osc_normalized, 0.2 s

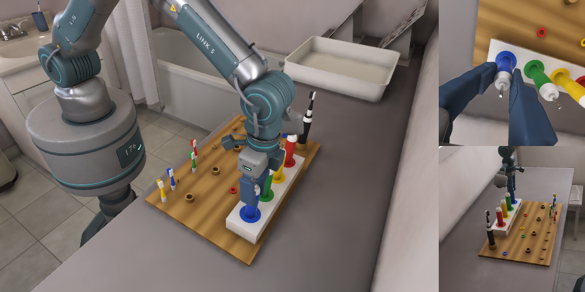R 636 -191 133, 1 1 -100, 30 95 1, 27. Camera 667 -602 616, -21 73 -65, 96 28 0

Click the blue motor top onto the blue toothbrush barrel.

[0.005, 0.000, 0.029, 0.001, 0.004, 0.000, 0.16]
